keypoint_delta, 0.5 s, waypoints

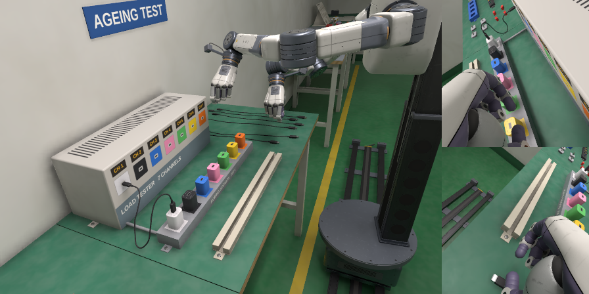R 207 504 1099, 11 99 -4, -33 0 -94, 10, tips 18 29 107, 18 65 108, 6 44 74, -10 41 66, -21 39 59. L -37 392 1043, -12 99 5, 38 0 92, 10, tips 18 -29 106, 18 -65 108, 6 -43 74, -10 -41 66, -22 -39 59. Base. Camera 608, -3 49 87, 100 7 0

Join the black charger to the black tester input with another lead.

R499500499499500496502500505t500499500i500500500m500500500r500500500l500500500 L499501499499499496502499504t500501501i500500500m500500500r500500500l500500500 B486401482
